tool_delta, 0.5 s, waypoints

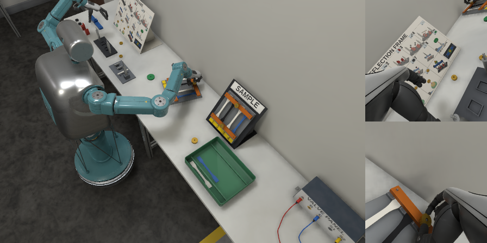R 71 1249 1125, 1 100 0, 90 0 43, 11, tips 15 29 107, 18 65 108, 7 44 63. L -588 1109 1596, 0 100 0, -96 0 -28, 96, tips 15 12 123, 21 -106 124, 4 -106 125. Base. Camera 1281, 0 83 56, 100 0 0

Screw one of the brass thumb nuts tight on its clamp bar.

R500500502501499536489t505518491i503484491m500500500 L500500501500500502500 B500500500
